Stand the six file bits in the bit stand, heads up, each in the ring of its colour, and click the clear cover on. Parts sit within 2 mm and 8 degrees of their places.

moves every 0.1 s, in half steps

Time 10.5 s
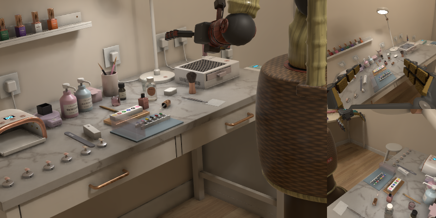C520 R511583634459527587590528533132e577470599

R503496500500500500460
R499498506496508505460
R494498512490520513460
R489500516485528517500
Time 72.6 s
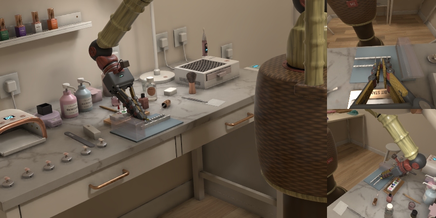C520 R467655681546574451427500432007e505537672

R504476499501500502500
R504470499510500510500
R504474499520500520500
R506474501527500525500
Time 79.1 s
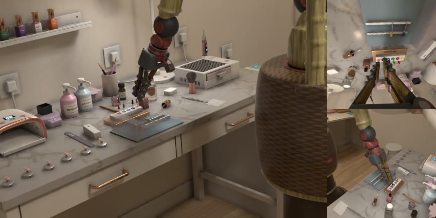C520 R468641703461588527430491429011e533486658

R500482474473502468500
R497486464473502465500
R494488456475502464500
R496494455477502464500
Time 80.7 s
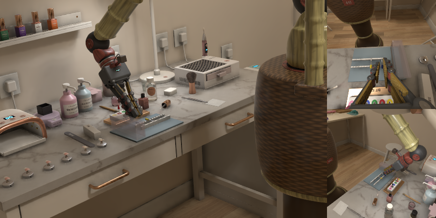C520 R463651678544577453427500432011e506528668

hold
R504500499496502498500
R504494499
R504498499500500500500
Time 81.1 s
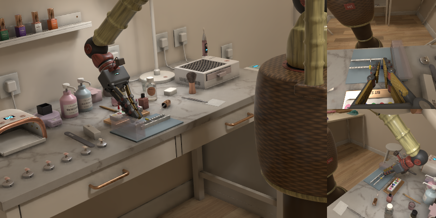C520 R464652678545574450426500432011e505535670

hold
R501508502
R503514500
R504514499
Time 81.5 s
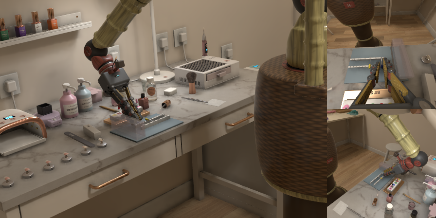C520 R464654678546574451427500432011e504537670

R502506499
hold
R503498500
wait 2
R503496500500500500497
hold
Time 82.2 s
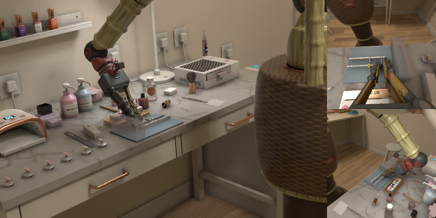C520 R463655678546574451427500432011e504539670

hold
hold
hold
hold
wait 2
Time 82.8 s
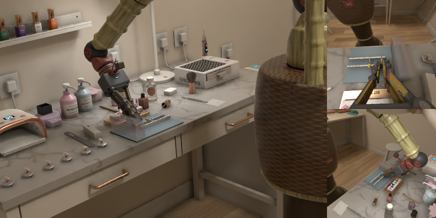C520 R463655678546574451427500432007e504539670

R504486499
R504476499501500502500
R503470500511500511500
R504474499520500520500
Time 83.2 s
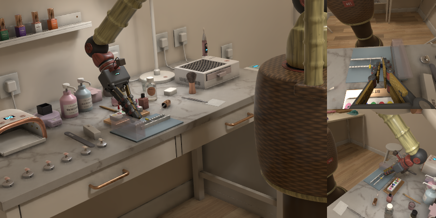C520 R464652678542578454427500432007e505533669

R506472498527500525500
R506474501530500525500
R502472506531498527500
R503472510532498526500
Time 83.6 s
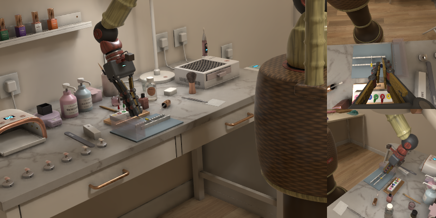C520 R464647678527592472427500432007e510511663

R501472514532498526500
R501472517530500525500
R499472521528500526500
R500472526528500529500
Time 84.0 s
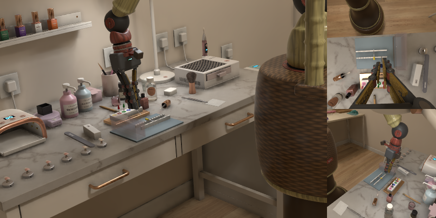C520 R463642682510599492427501432007e518496656

R498474530526500530500
R497478532523500533500
R495482536521500534500
R495486536520498535500
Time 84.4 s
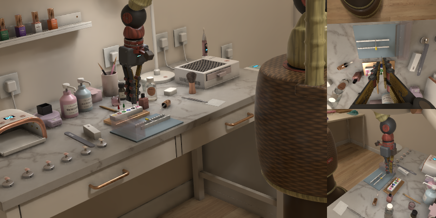C520 R462639688487599507427495432007e526486654

R494488535520496535500
R494494535521496534500
R496500534523498533500
R494504528523498533500
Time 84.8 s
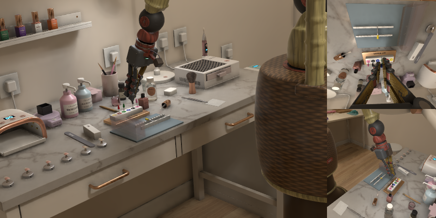C520 R461638695464591521431489429007e531484654

R494506522525498529500
R495508519528500526500
R498512517533504523500
R499516511535508519500
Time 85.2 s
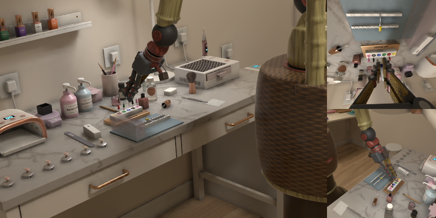C520 R459640698449578538432491427007e530489653

R495518509534512511500
R496518508531514507500
R498512507521510504500
hold
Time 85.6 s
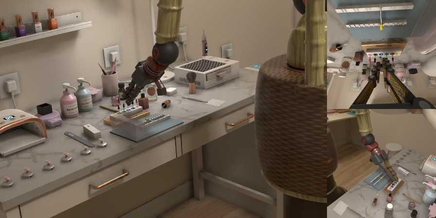C520 R458643700449567554427500432007e522497649

hold
hold
hold
hold
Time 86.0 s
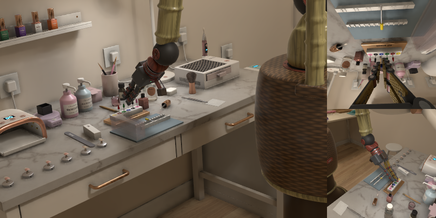C520 R458643700449567555427500432007e522497649

R502498499
R502498499
R502498499
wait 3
R503500500
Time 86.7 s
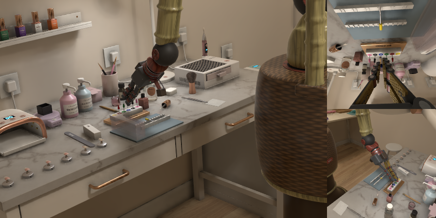C520 R458644700449567554427500432007e522498649

R503504500
R503508500
R503510500
R503512500
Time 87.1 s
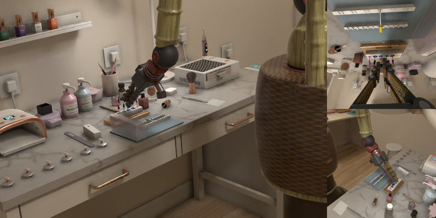C520 R458646699449567554427500432007e521499649

R503512500
R503510500
R503508500
R503504500
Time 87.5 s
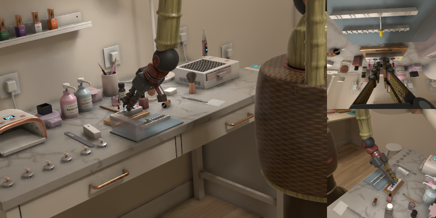C520 R458648699449567554427500432007e520502650

hold
hold
hold
hold
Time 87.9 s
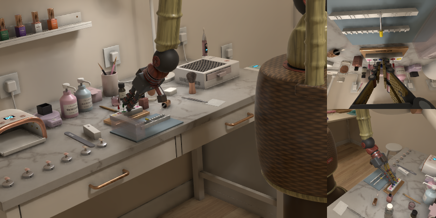C520 R458649699449567554427500432007e519502650

hold
R504496502
hold
hold
hold
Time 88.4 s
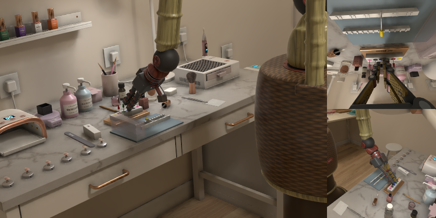C520 R458649700449567554427500432007e520502650

R503496500500500500504
hold
R504494499
R508486494
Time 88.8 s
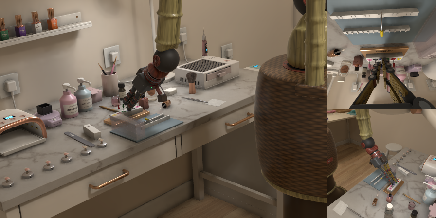C520 R458648700449567554427500432007e520502650

R513476487497498500500
R511472489485496494500
R509476495473492488500
R504478502465488487500
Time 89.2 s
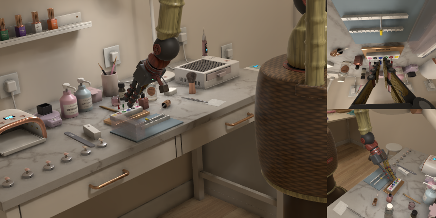C520 R460644698451575544429496429011e524495651

R506482501465488487500
R508478497467492483500
R512478493469498476500
R513478490472502471500
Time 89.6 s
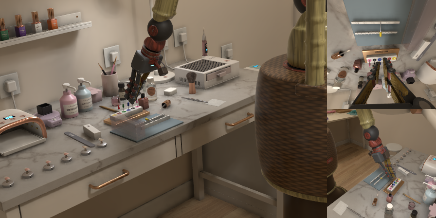C520 R461641697460589524431489428011e531488655

R513480487476502468500
R515486483477502467500
R517488482479502466500
R520494480479504466500
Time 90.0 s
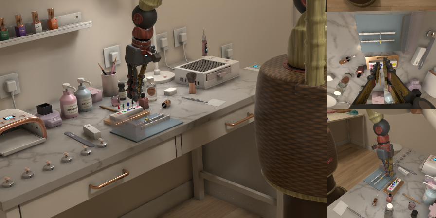C520 R464639693482598511428494431011e530486655

R518496478479502466500
R518500478479502466500
R518504478477500467500
R520510480475500471500
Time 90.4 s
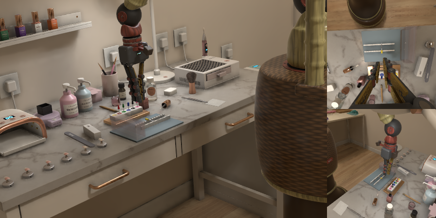C520 R467639689505600496427501432011e524490657

R518514481474500472500
R518518484472500474500
R515518486469500473500
R513520487469500476500
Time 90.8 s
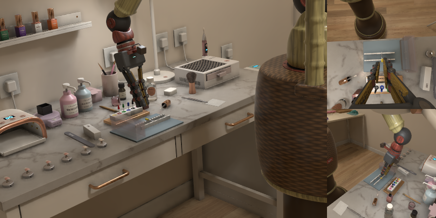C520 R470643686523594477427501432011e518501663

R511522491469502476500
R508522494469502476500
R506524495470500475500
R504526499473500475500
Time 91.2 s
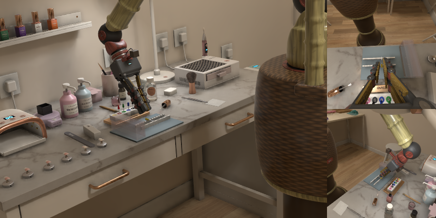C520 R471648685539582458427500432011e512518670

R504528499474500477500
R503518500483500485500
hold
hold
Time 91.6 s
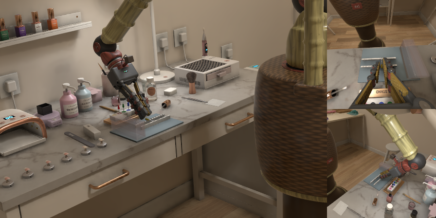C520 R471652685546574451427500432011e508534674

hold
hold
R501508502
R502516499
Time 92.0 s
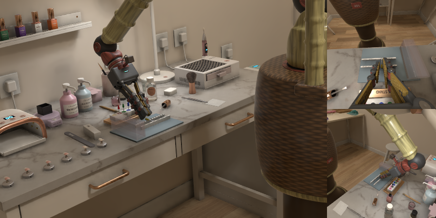C520 R471653685546574451427500432011e508534674

R503516498
R502506499
R503500500
hold
hold
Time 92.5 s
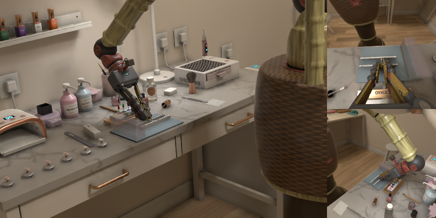C520 R471655685546574451427500432011e508536674

R503498500500500500497
hold
hold
hold
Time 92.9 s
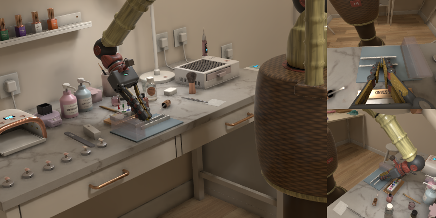C520 R471655685546574451427500432010e508536674

hold
hold
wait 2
R503484500
R503474500501500502500
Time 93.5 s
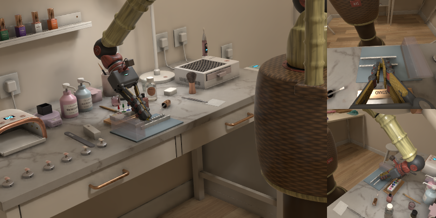C520 R471654685546574451427500432006e508536674

R504470499511500511500
R505474496522500521500
R502472496529500528500
R500470497529500528500
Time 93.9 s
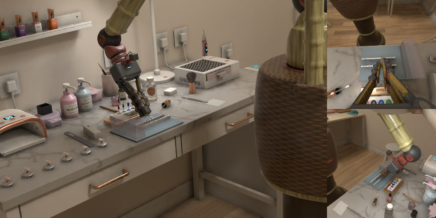C520 R471650684536585461427500432006e511519670

R496470498531500527500
R490472500531500527500
R484472499532500526500
R481470502531498527500
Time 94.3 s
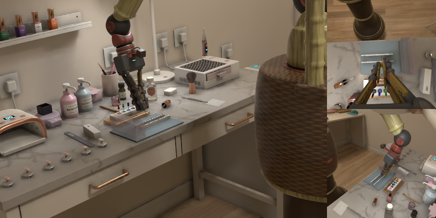C520 R469645684519596480427501432006e518501662

R477470503529498528500
R474472505528500529500
R469476506527502532500
R465478507524500534500
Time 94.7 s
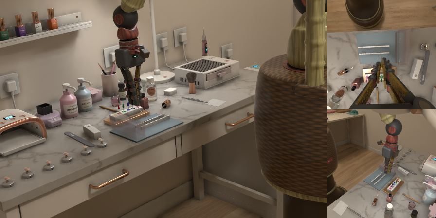C520 R463640685499600500427499432006e523490654

R463480508520498535500
R465484510518498537500
R466490511518496537500
R467496510518496537500
